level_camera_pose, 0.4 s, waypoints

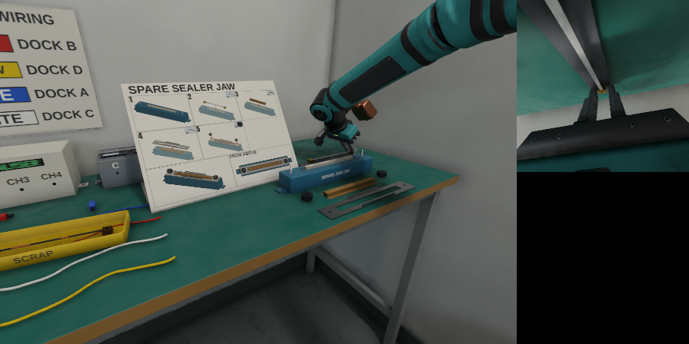R 344 257 863, 57 75 32, -49 0 87, 20. Camera 278, 0 37 93, 100 1 0
R586564466557575532451500587020

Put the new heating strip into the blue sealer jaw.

R585559464557575532451500587000
